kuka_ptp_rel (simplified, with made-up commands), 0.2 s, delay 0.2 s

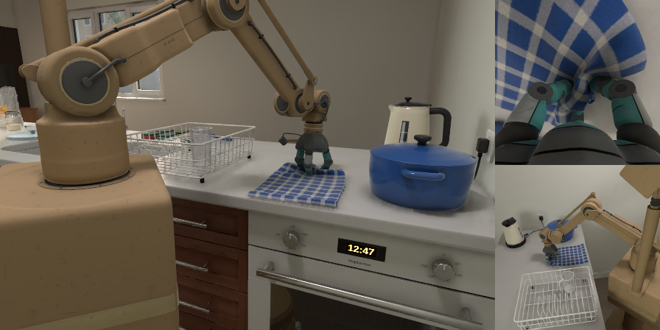R joints -18 62 132 -1 93 -29, 660 197 880, -4 -4 -100, 69 72 -5, 39, tips 0 -21 119, 27 15 120, -34 19 119. Torso joints 159. Camera 103 -680 1156, 35 90 -25, 93 -36 0

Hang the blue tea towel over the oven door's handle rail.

PTP_REL {A1 0.01, A2 -0.12, A3 0.03, A4 0.00, A5 -0.01, A6 -0.01}
GRIP(32.0)
SET_index({index_x -1.3, index_y -0.9, index_z 0.1})
SET_middle({middle_x 1.1, middle_y -0.7, middle_z 0.1})
